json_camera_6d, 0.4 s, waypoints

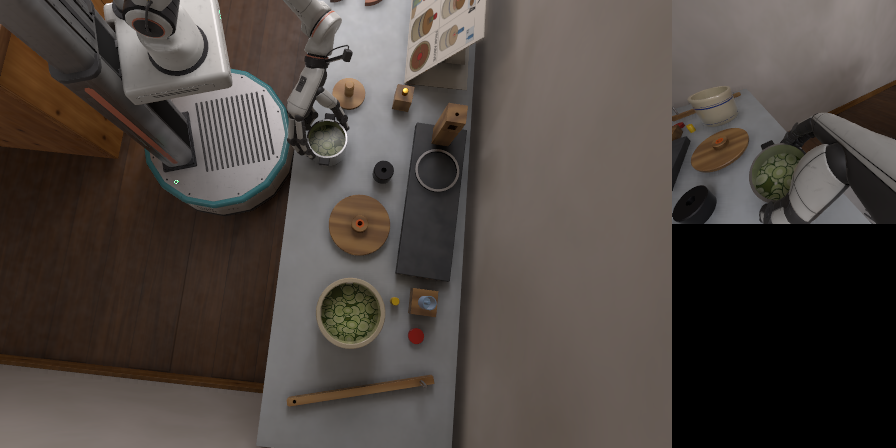R -26 -241 1189, 41 64 65, -78 61 -11, 104, tips 21 5 177, 34 130 178, 9 131 178, -14 60 80, -31 59 72. Base. Camera 1209, 1 -16 -99
{"arm": {"position": [-0.026, -0.241, 1.189], "rotation": [0.468, 0.470, -0.748, -0.784, 0.611, -0.107], "gripper": 0.104, "thumb": [0.021, 0.005, 0.177], "index": [0.034, 0.130, 0.178], "middle": [0.009, 0.131, 0.178], "ring": [-0.014, 0.060, 0.080], "little": [-0.031, 0.059, 0.072]}, "base": [0.000, 0.000, 0.000]}

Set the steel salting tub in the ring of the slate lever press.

{"arm": {"position": [-0.026, -0.244, 1.169], "rotation": [0.484, 0.458, -0.746, -0.768, 0.631, -0.111], "gripper": 0.089, "thumb": [0.023, 0.040, 0.175], "index": [0.033, 0.114, 0.179], "middle": [0.009, 0.116, 0.177], "ring": [-0.015, 0.060, 0.079], "little": [-0.031, 0.059, 0.072]}, "base": [0.000, 0.000, 0.000]}
